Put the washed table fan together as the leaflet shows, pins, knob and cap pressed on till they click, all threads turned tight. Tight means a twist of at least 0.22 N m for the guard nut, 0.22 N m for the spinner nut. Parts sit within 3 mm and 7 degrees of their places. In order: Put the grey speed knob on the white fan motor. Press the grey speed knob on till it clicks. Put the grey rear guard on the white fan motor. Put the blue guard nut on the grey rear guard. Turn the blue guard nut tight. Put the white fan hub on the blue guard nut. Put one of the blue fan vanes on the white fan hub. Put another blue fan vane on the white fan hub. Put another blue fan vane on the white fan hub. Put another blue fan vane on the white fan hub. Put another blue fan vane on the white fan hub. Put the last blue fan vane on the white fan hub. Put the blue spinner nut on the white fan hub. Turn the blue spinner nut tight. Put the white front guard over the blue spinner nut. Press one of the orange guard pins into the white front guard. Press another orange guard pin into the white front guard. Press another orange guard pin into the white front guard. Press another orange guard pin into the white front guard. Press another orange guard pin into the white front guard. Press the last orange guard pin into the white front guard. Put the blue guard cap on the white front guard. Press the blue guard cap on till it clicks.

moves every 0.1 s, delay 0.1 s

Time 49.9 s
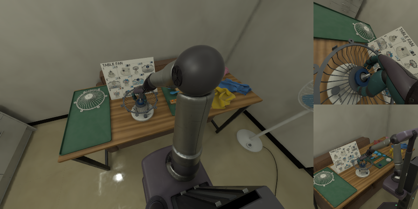C552 R470640370501600500407501537063t514508624i524585625m506586625r490540566l479539560e521532299

R503500499500432501500
R503500499500432500500
R503500499500432499500
R503501499500432499500
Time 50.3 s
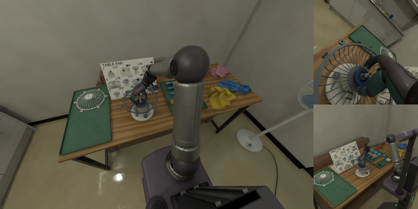C552 R470639369499600501409499459063t515508624i524585625m506586625r490540566l479539560e521540315

R502501500500435499500
R502501500500444499500e478524525
R502500500500457499500
R501500499500475499500
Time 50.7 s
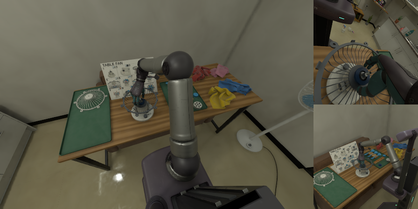C552 R471640369499600500464500407063t515508624i524585625m506586625r490540566l479539560e516549328

R501500499500489499500
hold
hold
R501500499t500503500i500497500m500498500
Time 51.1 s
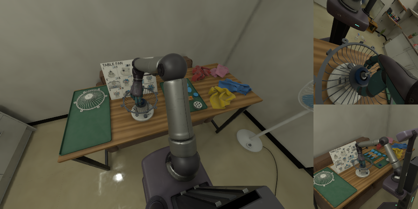C552 R471640369499600500486500401063t515508624i524585625m506586625r490540566l479539560e513552329

R502501499t500506500i500495500m500495500
Ri500495500m500495500
R501501499500502500500t500505500i500495500m500495500
R501500499500512500500t500504500i500499500m500495500
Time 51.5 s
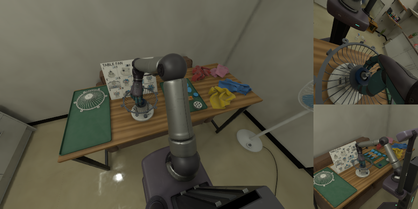C552 R471640369500600500486500401053t515513624i524581625m506581625r490540566l479539560e513552329

R501500499500524500500t500504500m500495500
R501500499500541500500t501504500i500498500m500498499
R501500499500555500500t502512499i500494500m500496499r500500498l500500498
R501499499500564500500t503520497i499490499m500493498r500500497
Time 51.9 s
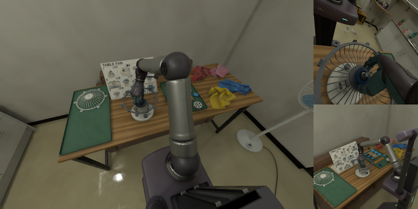C552 R471640369500600500455500411050t514514624i524580625m506579625r490540566l479539560e516549327

R501499499500567500500t503521497m500492498l501500497e514471460
R501499498500568500500t504522496i499490498m499490498r500500497
R500499498501568501500i499489498r500500497l501501497
R500499498501568501500r500500497
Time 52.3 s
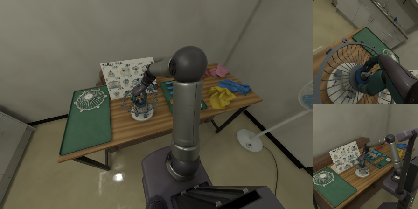C552 R471640369501600500404501471048t513515624i524578625m506577625r490540562l479539557e521540315

R500500498501566500500i499490499m500492498r500500497l500500498
R500500498500561500500r500500497l500500498
R500500498500555500500
R500500498501548500500r500501498l500501498
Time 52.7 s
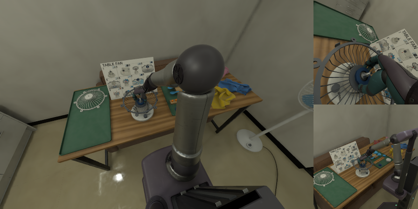C552 R471641370501600500412501547047t514515624i523578625m506577625r491540559l479540554e521532299

R499500498501539500500
R499500499501531500500
R499500499501526500500r499501499l500501499
R499500499501525500500
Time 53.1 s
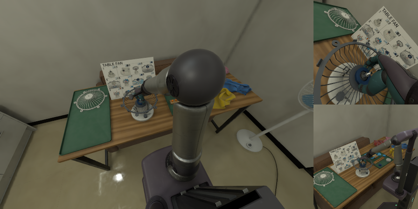C552 R471641370500600500445501584047t514515624i524578625m506577625r490541557l479541552e515530288

R498500499500524500500e469502480
R498500499500525500500r500501499
R499500500500527499500e460507477
R499500500501528499500
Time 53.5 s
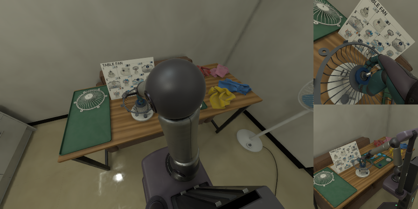C552 R471641369500600499469501595047t513515624i523578625m506577625r490542557l478541551e507531283

R499500500501528499500
R499500500501531499500e451519474
R499500500500542499500t506522496r500501499
R499500501500554499500
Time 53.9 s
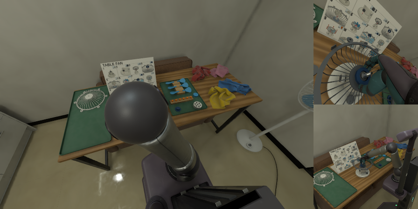C552 R471641370500600499505501600047t513515624i523578625m506577625r490542556l478541551e492535275

R499499501501563499500
R499499501501567499500
R499499501501568499500
R500500502501568500500
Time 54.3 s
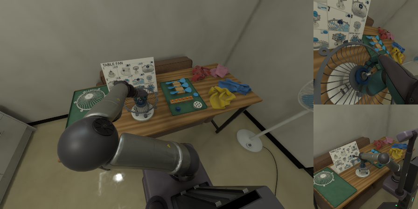C552 R472641370500600499572500570048t514515624i523578625m506577625r490543556l478541551e468551268

R500500502501567500500
R500500502500565500500
R500499501499557499500
R501499501499546499500
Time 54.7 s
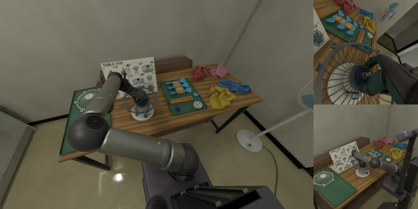C552 R471641369500600500599500489047t513515624i523578625m506578625r490543556l478541551e454570284

R501499501499528500500
R501499501500513500500
hold
hold
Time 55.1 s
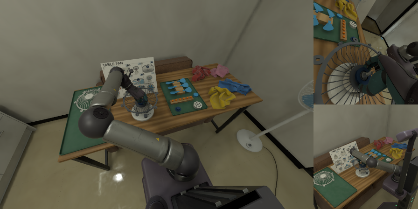C552 R471641369500600500594500465047t513516624i523579626m506578625r490543556l478541551e453573290

hold
R501499500
hold
Rt507521496i499488498
hold
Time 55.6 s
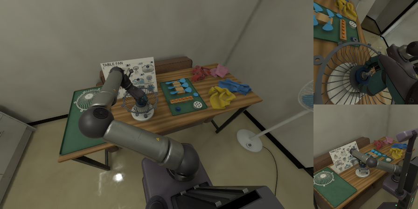C552 R471641369500600500594500465047t514516624i523579626m506578625r490543556l478541551e453573290

Rt504513498i499493499m500494499
R502499501t500502500i500499500m500499500
R503498502500497500500t499498500i500502500m500502500
R502497502500490500500t499496500i500503500m500504500
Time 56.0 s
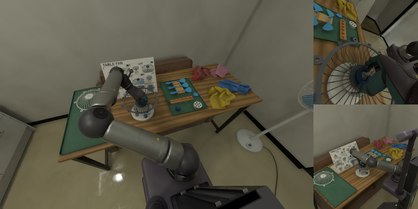C552 R471641369500600500594500466050t513514624i523580626m505579625r490543556l478541551e453573290

R502497501500477500500t501493500i500507500m500507500r500499501l500499501
R501498499500458500500t501493500i500505500m501506500r500497503l500499504
R501499498500443500500t501496500m501503500r500498506l500499503
R501499499500435500500t501499500r500499504l501499506
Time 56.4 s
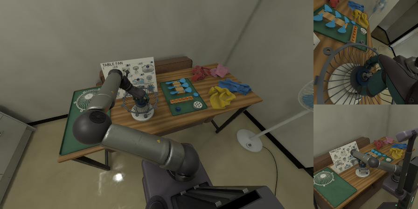C552 R472640370500600500600500497063t514508624i523586626m506586625r490540558l478540553e454570284

R501499499500432500500t501501500i500499500r500500503
R500499499501431500500r500501504l501499504
R500500499501431500500r500500504l500500502
R500500498501431500500
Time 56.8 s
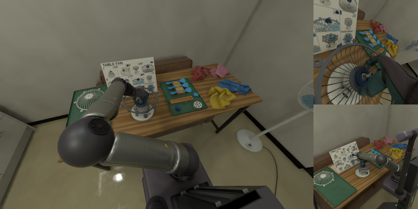C552 R472640370500600499570501571062t515508624i523585625m506586625r490540563l479539559e465555270

R500500498500436500500r500500502
R501500498501448500500
R500499499501459501500
R500499499501466501500e550480524
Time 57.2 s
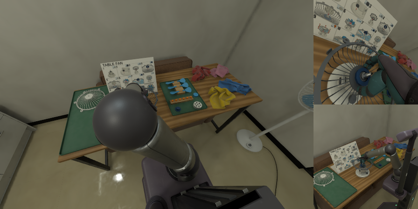C552 R471641370501600499506501600062t515508624i523585626m506586625r490540566l479539559e488537272

R500498500500469501500
R501498500500472500500
R502498500500474500500e539493522
R502498499500476500500
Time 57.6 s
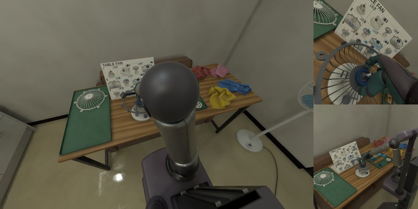C552 R471641370501600499469501595062t515508624i523585626m506586625r490540566l479539559e505531281

R502499499500476501500
R501498499501476501500e526499517
R501499499500475501500
R500499499500469500500
